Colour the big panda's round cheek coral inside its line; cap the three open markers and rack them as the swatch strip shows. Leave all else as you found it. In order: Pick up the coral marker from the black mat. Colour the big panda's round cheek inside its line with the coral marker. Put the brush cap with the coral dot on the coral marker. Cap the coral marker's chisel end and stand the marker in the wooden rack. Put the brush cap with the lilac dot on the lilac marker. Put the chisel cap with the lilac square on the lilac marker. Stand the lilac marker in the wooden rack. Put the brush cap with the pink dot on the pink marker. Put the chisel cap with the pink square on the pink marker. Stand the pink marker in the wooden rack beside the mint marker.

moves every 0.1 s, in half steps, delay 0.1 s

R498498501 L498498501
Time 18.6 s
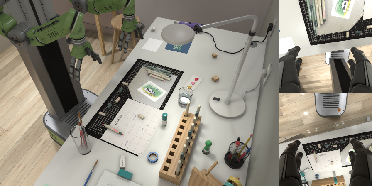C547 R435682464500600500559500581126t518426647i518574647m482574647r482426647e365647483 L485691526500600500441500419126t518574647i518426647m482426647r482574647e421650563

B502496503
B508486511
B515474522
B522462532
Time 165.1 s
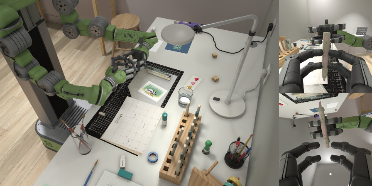C547 R483681470546508588415476546024t519480630i518520630m482520631r482480631e391695454 L487692480461500408408501539009t517513630i518488629m482487629r482511629e437683556

R499522466512514588500 L513498536
R499524466513518590500 L508498525
R496522465513522590500 L503498514
R493524466512528588500
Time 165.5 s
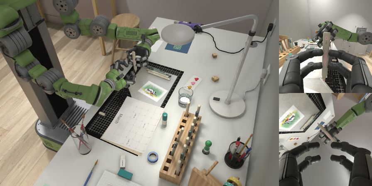C547 R483687462544530585456425549024t519480630i518520630m482520631r482480631e393687451 L489692486461500408408500539009t517513630i518488629m482487629r482511629e439683558

R489526472512534586500
R484526476511536584500
R479528481510540582500
R477528481509546581500
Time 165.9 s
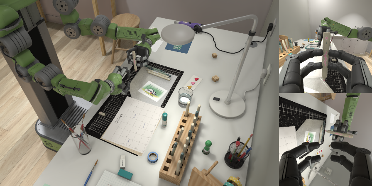C547 R480694456540551576524414545024t519480630i518520630m482520631r482480631e393679451 L489692486460500408408500540009t517513630i518488629m482487629r482511629e439683558

R475530482509550579500
R475530482506554578500
R475528482504558574500
R475528482503562570500
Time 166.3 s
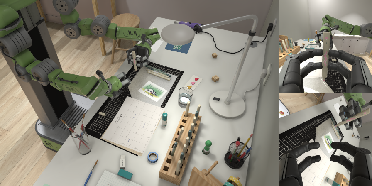C547 R475701451534569564581444518024t519480630i518520630m482520631r482480631e391675453 L489692486460500408408500540009t517513630i518488629m482487629r482511629e439683558

R476532484501566566500
R476530484500568563500
R474530485500572558500
R472530485497574555500
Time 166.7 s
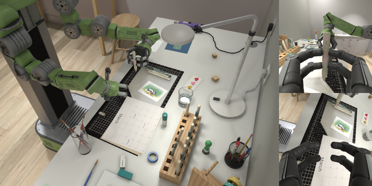C547 R469709447527583549594488469024t519480630i518520630m482520631r482480631e390679455 L489692486460500408408500540009t517513630i518488629m482487629r482511629e439683558

R469530489495576552500
R469528493494580548500
R468528496492582544500
R466528497489584541500
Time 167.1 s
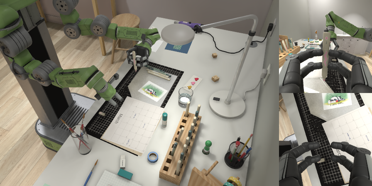C547 R463716444518593531559515421024t519480630i518520630m482520631r482480631e387683459 L489692486460500408408500540009t517513630i518488629m482487629r482511629e439683558

R466530497487584536500
R465530495485586532500
R465530495484588528500
R464532496481584523500
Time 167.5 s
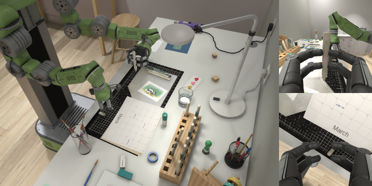C547 R455723442507599511495512401024t519480630i518520630m482520631r482480631e384688464 L489692486460500408408500540009t517513630i518488629m482487629r482511629e439683558

R456538494483570516500 Lt501486490i501522487m501522486r501477485
R454540493487552512500
R463532494494530507500
R477520497497512503500
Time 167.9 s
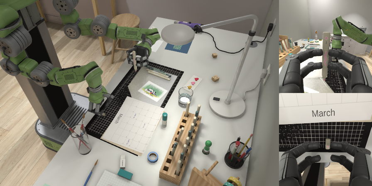C547 R446731441501600500455501411024t519480630i518520630m482520631r482480631e378693467 L489692486460500408408500540009t518512629i518487630m482487629r482511629e439683558

R488510498498502501500
hold
R498498501 Li501523485m501522486r501477485
hold
hold
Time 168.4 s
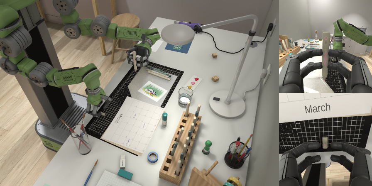C547 R445732440500600499454500411024t519480630i518520630m482520631r482480631e377693468 L489692486461500408408500539009t518512629i518487630m482487629r482511629e439683558

hold
R498504501
R498510501500502500500
R498516501
R500520500500502500500
R500522500
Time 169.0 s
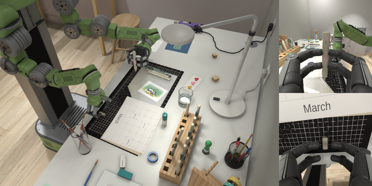C547 R445735440500600499453500412024t519480630i518520630m482520631r482480631e376695468 L489692486461500408408500539009t518512629i518487630m482487629r482511629e439683558

R498522501502502499500
R498518501
R498512501500500500500t499503500i500498500m500497500r500503500
Rt499505500i500495500m500495500r500505500
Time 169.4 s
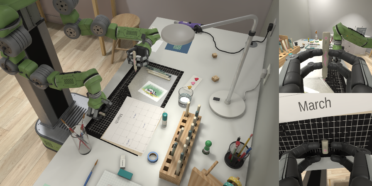C547 R445739440500600500452500412024t519480630i518520630m482520631r482480631e376698468 L489692486461500408408500539009t518512629i518487630m482487629r482511629e439683558

Rm500495500r500505500
Rt500504500i500495500m500495500r500505500 Lt500487492i501523484m501522486r501477485
Ri500495500m500495500r500505500
Rt500503500i500495500m500495500r500505500
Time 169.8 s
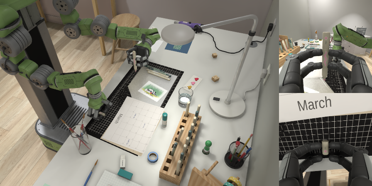C547 R445739440500600500453500412014t518485631i518515630m482514630r482485630e376698468 L489692486461500408408500539009t518512629i518488630m482487629r482511629e439683558

Rt500498500i500501500m500495500r500505500
Ri500501500m500495500r500505500
Rm500495500r500505500
Rm500495500r500505500
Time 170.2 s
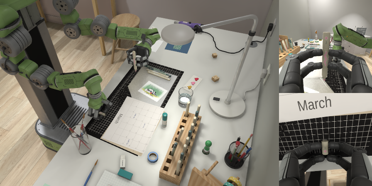C547 R445739440500600500453500412014t518484630i518514630m482509630r482491630e376698468 L489692486461500408408500539009t518512630i518488629m482487629r482512629e439683558

Rt500503499i500497499m500498499r500502499
Rt500508497i500491496m500492495r500508495
Rt500512495i500485492m500487491r500513491
Rt500511494i500484491m500485490r500515490
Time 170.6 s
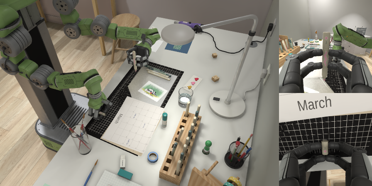C547 R445740440500600500453500412011t518486630i518513630m482506630r482494630e376698468 L489692486461500408408500539009t518512630i518488629m482487629r482512629e439683558

Rt500511494i500483490
Ri500483491
hold
hold
hold
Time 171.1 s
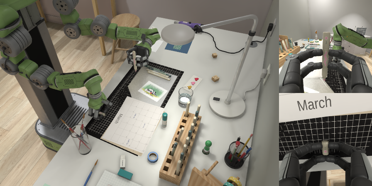C547 R445740440500600500453500412009t518487630i518512630m482506629r482494629e376698468 L489692486461500408408500539009t518512630i518488629m482487629r482512629e439683558

R498498501
R498496501
R498488501
R498480501 Li501523485m501522486r501477485
R502470504506494498500 Li501523485m501522486r501477485
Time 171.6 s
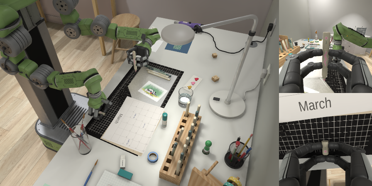C547 R445737440500600500453500412009t518487630i518512630m482506629r482494629e376696468 L489692486460500408408500540008t518512630i518488629m482487629r482512629e439683558

R508462510510488494500e510482492 Li501523485m501522486r501477485
R518458518521474487500e513484488 Li501523485m501522486r501477485
R528456527532460478500e518486480 Li501523485m501522486r501477485
R536458535540450471500e519494477 L498500501i501523485m501522486r501477485
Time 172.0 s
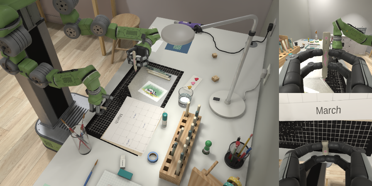C547 R449728445508598516471518406009t518487630i518512630m482506629r482494629e378693466 L489692486461500408408500539008t518512630i518488629m482487629r482512629e439682558

R539464538543446463500 Li501523485m501522486r501477485
R543468541543446457500 Li501523485m501522486r501477485
R543472543540448451500 Li501523485m501522486r501477485
R545478546536452446500 Li501523485m501522486r501477485
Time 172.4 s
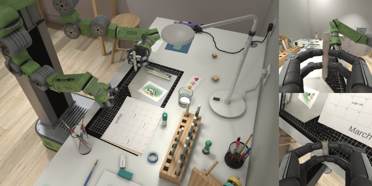C547 R459721455523583552520548415009t518487630i518512630m482506629r482494629e382694460 L489692486461500408408500539008t518512630i518488629m482487629r482512629e439683558

R548486547536456440500 Li501523485m501522486r501477485
R548490549534460436500 Li501523485m501522486r501477485
R548494549533466432500 Li501523485m501522486r501477485
R549498551532472431500 Li501523485m501522486r501477485
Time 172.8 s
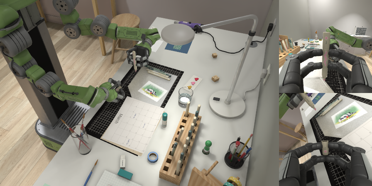C547 R471718466534552578567546441009t518487630i518512630m482506629r482494629e386703457 L489692486461500408408500539008t518512630i518488629m482487629r482512629e439683558

R551504550529478430500 Li501523485m501522486r501477485
R552514552529484428500 Li501523485m501522486r501477485
R553524556526490431500 Li501523485m502522486r501477485
R551524557520494444500 Li502523485m502522486r502477485
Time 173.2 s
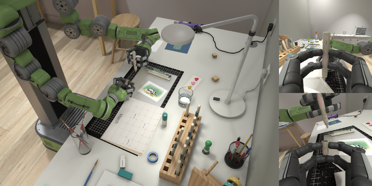C547 R483719478539514591590514459009t518487630i518512630m482506629r482494629e390711458 L489692486461500408408500539008t518512630i518488629m482487629r482512629e439683558

R547518556514498460500 Li502523485m502522486r502477485
R536506550507500480500 Li502523485m502522486r502477485
R522496538501502493500 Li502523485m502522486r502477485
R512490525 Li502523485m502522486r502477485
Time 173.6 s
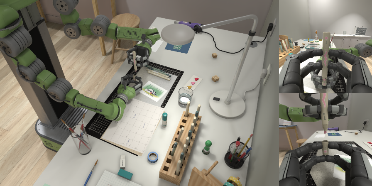C547 R491720488539500592592499461009t518487630i518512630m482506629r482494629e395712460 L489692486461500408408500539008t518512630i518488629m482487629r482512629e439683558

R504490516 Li502523485m502522486r502477485
R501492508 Li502523485m502522486r502477485
R499496503 Li502523485m502522486r502477485
Li502523485m502522486r502477485
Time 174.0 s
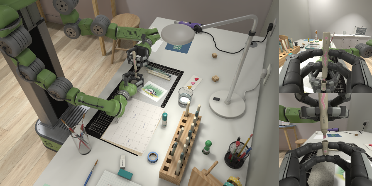C547 R492719490540500592592499460009t518487630i518512630m482506629r482494629e395712461 L489692486461500408408500539008t518512630i518488629m482487629r482512629e439683558

Li502523485m502522486r502477485
Li502523485m502522486r502477485
R498498501 Li502523485m502522486r502477485
Li502523485m502522486r502477485
Li502523485m502522486r502477485
Li502523485m502522486r502477485
Li502523485m502522486r502477485
R497498499 Li502523485m502522486r502477485
Li502523485m502522486r502477485
R497498499 Li502523485m502522486r502477485
Li502523485m502522486r502477485
Li502523485m502522486r502477485
Li502523485m502522486r502477485
R498498501502498499500t501514491i499478486m500480486r500520486 Li502523485m502522486r502477485
R498496501502496499500t501515490i499477485m500479484r500521484 Li502523485m502522486r502477485
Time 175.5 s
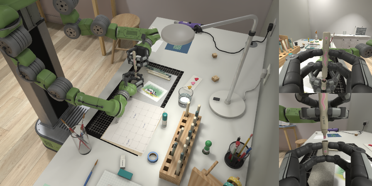C547 R492718490540500592592499460009t518487630i518512630m482506629r482494629e395712461 L489692486460500408408500540009t518512630i518488629m482487629r482512629e439683558

R498496501502494499500t500516490i499477485m500478484r500522484 Li502523485m502522486r502477485
R498496501502494499500i499477485 Li502523484m502522486r502477484
R498490501502496499500 Li502523484m502522486r502477484
R496486502 Li502523485m502522486r502477485
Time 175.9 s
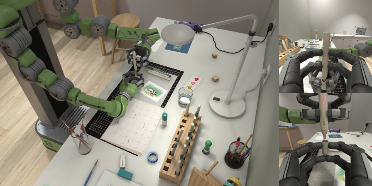C547 R492718490536498593593499464008t518488630i518512630m482505630r482494630e398711460 L489692486461500408408500539008t518512630i518488629m482487629r482511629e439683558

R496482502 Li502523485m502522486r502477485
R498480501 Li502523485m502522486r502477485
R498478501 Li502523485m502522486r502477485
R498476501 Li502523485m502522486r502477485
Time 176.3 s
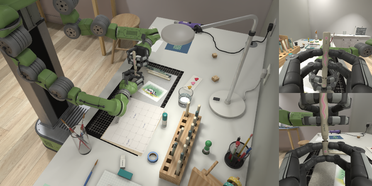C547 R492714490536498593593499464008t518488630i518512630m482505630r482494630e397710460 L489692486460500408408500540008t518512630i518488629m482487629r482512629e439683558

R498476501 Li502523485m502522486r502477484
R497476499 Li502523485m502522486r502477484
R497474499 Li502523485m502522486r502477484
R498472501 Li502523485m502522486r502477484
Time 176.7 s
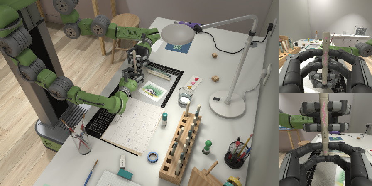C547 R492710490536498593593499464008t518488630i518512630m482505630r482494630e397710460 L489692486461500408408500539008t518512630i518488629m482487629r482512629e439682558

R498480501 Li502523485m502522487r502477485
R498486501 Li502523485m502522486r502477485
Li502522485m502522486r502477485
Li502522485m502522486r502477484
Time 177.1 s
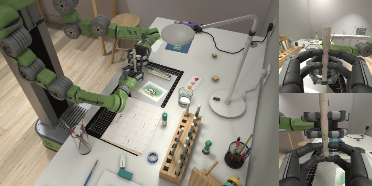C547 R491707490536498593593499464008t518488630i518512630m482505630r482494630e397709460 L490691486461500408408500539009t518512630i518488629m482487629r482512629e439682558

R498494501 Li502522485m502522486r502477484
Li502522485m502522486r502477484
Li502522485m502522486r502477484
R498496501 Li502522485m502522486r502477484
R498502501 Li502522485m502522486r502477484
R498506501 Li502522485m502522486r502477484
R498510501 Li502522485m502522486r502477484
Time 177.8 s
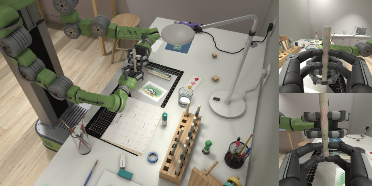C547 R492707490536498593593499464008t518488630i518512630m482505630r482494630e397709460 L489692486461500408408500539009t518512630i518488629m482487629r482512629e439682558

R498512501 Lt500493496i501512494m501512494r501487493
R498510501 L498500501499500498500t500500499i500501500m500501500r500499500
Lt500501500i500499500m500500501r500501500
L497496499500500500500t500501500m500499500r500501500
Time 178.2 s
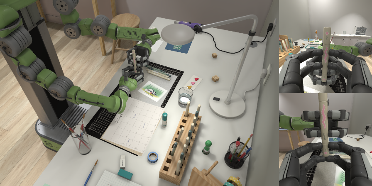C547 R492709490536498593593499464008t518488630i518512630m482505630r482494630e397710460 L490693486461500408408500539011t518514630i518487630m482486630r482513630e439683558

Lt500501499i500499499m500499499r500501499
Lt500502499i500498499m500498499r500501499
R498504501500498500500 L498496501t500505500i500495500m500495500r500505500
R498506501 L496492502i500495501r500506501
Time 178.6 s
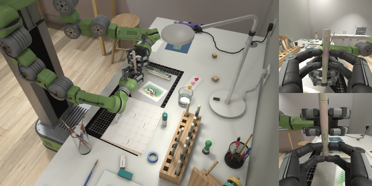C547 R492709490536498593593499464008t518488630i518512630m482505630r482494630e397710460 L489692486460500408408500540015t518516630i518485629m482484629r482515630e439683558

R498510501500500500500 L496488502m500497501
R498514501 L498482501r500502500
R498516501 L498478501
R498514501 L497480499
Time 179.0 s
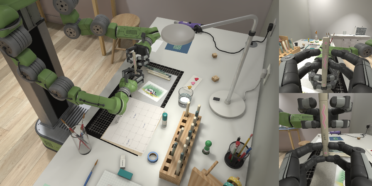C547 R492712490535498594594499465008t518488630i518512630m482505630r482494630e398710460 L489689486461500408408500539023t518520630i518481630m482480630r482520630e438681558

R498510501 L497486499
R497504499 L498492501
hold
R498500501
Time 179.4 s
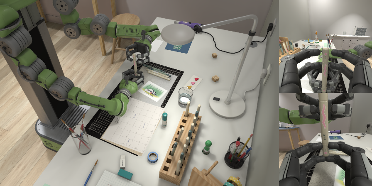C547 R492714490535498594594499465008t518488630i518512630m482505630r482494630e398710460 L489687486461500408408500539023t518520630i518481630m482480630r482520630e438681558

L496498500
hold
L498498501
hold
L497498499502500499500
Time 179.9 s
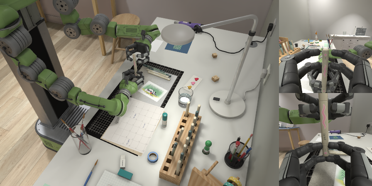C547 R492715490535498594594499465008t518488630i518512630m482505630r482494630e398710460 L489687486460500408408500540023t518520630i518481630m482480630r482520630e438681558

L497500497t500494500i500504500m500505500r500495500
L497500497504500498500
Li500504500m500505500
Lt500497500i500504500m500505500r500495500
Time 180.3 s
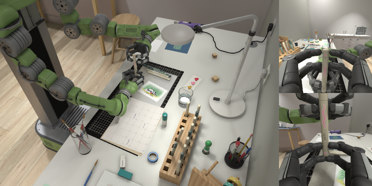C547 R492714490535498594594499465008t518488630i518512630m482505630r482494630e398710460 L489687485460502408408500540015t518515630i518484630m482484631r482515630e438680558

Lt500501500i500504500m500501500r500496500
Rt501516489i499477485m500478483r500522483 Lt500503500i500505500r500495500
Ri499477485 Lt500497498i500506497m500508496r500494497
Ri499477485 Lt500491495i500513492m500515491r500486491
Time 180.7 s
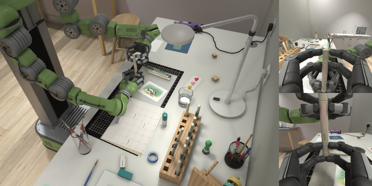C547 R492715490535498594594499465008t519488630i518512630m482505630r482494630e398710460 L489687485461502408408500540013t518516630i518487631m482485631r482513631e438680558

Lt500487492i500518487m500520487r500481486
Lt500489493r500481487
Lt500490494i500517490m500518489r500482489
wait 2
Rt499508495i500487493m500488492r500512492
Rt500501500i500499500m500499500r500501500
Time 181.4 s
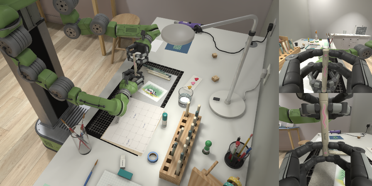C547 R492715490535498594594499465009t520488630i518512630m482505630r482494630e398711460 L489687485460502408408500540009t518513629i518488629m482487629r482512629e438681558

Rt500499500i500501500m500501500r500499500
Rt500499500i500501500m500502500r500498500
Rt500498499i500501499m500502499r500498499
Rt500498499i500502499m500503499r500497499
R497498499t500492500i500508500m500513500r500488500
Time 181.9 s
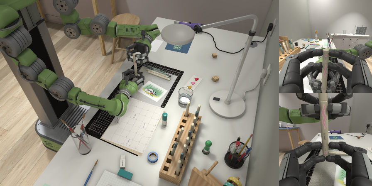C547 R492715490535498594594499465015t519484630i518515630m482508630r482491630e398710460 L489687485460502408408500540009t518513629i518488629m482487629r482512629e438681558

R496498495t499491501i500508500m500513501r500487501
R492498486t499495501i500505501r500490501
R488498475t499500500i500501500
R480496463496500502500
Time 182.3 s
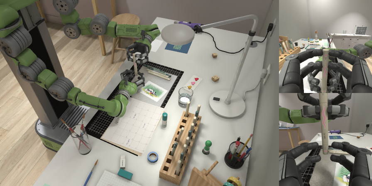C547 R490714487535498594594499465028t519477631i518522631m482520631r482480631e397710459 L489687485460502408408500540009t518513629i518488629m482487629r482512629e438681558

R475490456492502506500
R468470465478508515500
R462446477467516524500
R458422483457532533500
